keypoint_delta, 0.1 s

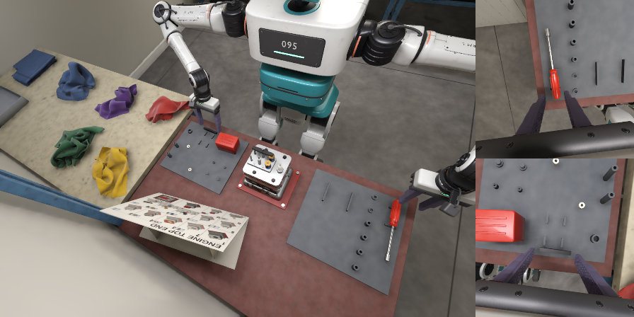R -262 831 632, -8 99 -15, -87 0 50, 94. L 444 744 194, 0 100 0, -90 0 43, 44. Base. Camera 866, -13 88 47, 99 15 0

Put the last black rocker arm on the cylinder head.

R498516499500500501499500499 L500500500 B500500500
